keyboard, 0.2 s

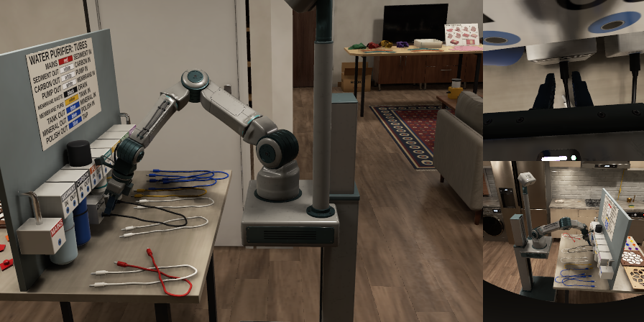R -469 683 1504, -42 90 5, 11 0 99, 24. Base. Camera 768, -1 33 94, 100 4 0

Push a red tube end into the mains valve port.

> d24 r16 s22 e6
